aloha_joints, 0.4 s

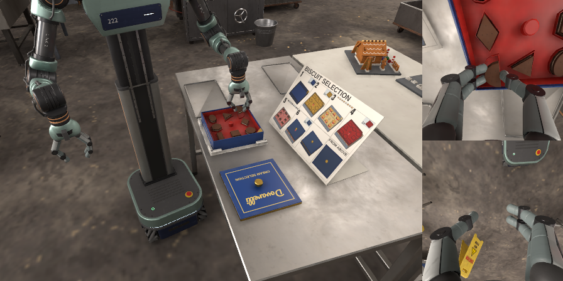R joints -1 27 113 29 -110 -79, 401 -340 153, 0 0 -100, 0 100 0, 50, tips 0 -34 145, 12 33 146, -12 33 146. L joints -17 27 114 21 -96 78, 332 356 76, 0 8 -100, -37 -93 -8, 21, tips 0 20 146, 12 -17 146, -12 -18 147. Torso joints 904. Base. Camera 1267 -222 822, -69 32 -65, 44 90 -4
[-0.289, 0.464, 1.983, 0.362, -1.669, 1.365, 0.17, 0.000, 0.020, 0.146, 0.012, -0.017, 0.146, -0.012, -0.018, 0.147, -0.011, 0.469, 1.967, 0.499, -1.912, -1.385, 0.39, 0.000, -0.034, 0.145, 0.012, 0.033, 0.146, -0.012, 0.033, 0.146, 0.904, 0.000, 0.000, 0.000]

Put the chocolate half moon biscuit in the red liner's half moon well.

[-0.228, 0.374, 1.893, 0.245, -1.715, 1.293, 0.05, 0.000, 0.014, 0.144, 0.012, -0.014, 0.145, -0.012, -0.013, 0.145, -0.012, 0.469, 1.968, 0.499, -1.913, -1.384, 0.39, 0.000, -0.034, 0.145, 0.012, 0.033, 0.146, -0.012, 0.033, 0.146, 0.904, 0.000, 0.000, 0.000]
